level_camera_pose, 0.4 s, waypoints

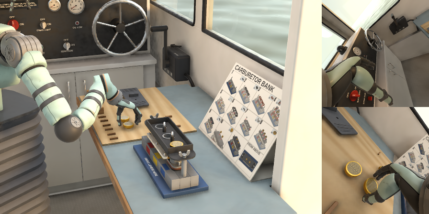R -130 755 1638, 0 100 0, 95 0 32, 54, tips 13 6 105, 18 72 105, 3 73 105. L -670 403 2165, 0 100 0, -63 0 -78, 81, tips 13 10 103, 18 -89 104, 3 -89 105. Base. Camera 786, 0 39 92, 100 0 0
R468689660500600500595500532054t500500500i500500500m500500500 L333601791500600500437500422081t500500500i500500500m500500500 B500500500

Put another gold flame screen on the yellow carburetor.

R468690659500600500595500532047t500504500i500495500m500495500
